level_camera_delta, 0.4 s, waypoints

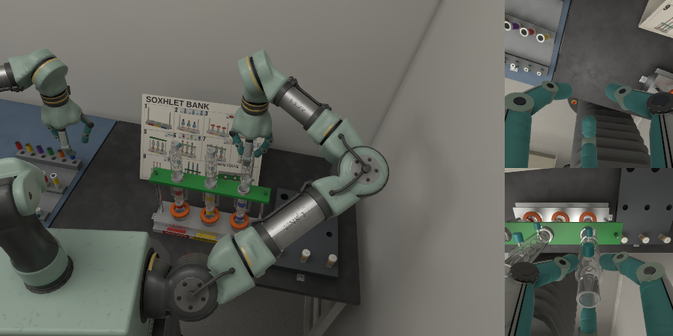R 56 641 624, 1 100 0, 78 0 -63, 27, tips 0 -22 146, 19 11 146, -19 10 146. L -426 739 715, 0 100 0, 76 0 66, 44, tips 0 30 147, 26 -15 147, -26 -15 147. Base. Camera 1008, 8 74 67, 99 -10 0

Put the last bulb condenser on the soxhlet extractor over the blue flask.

R499502500500500501485t500505498i492497496m507496497 L500500500500500500501t500500500i500500500m500500500 B500500500
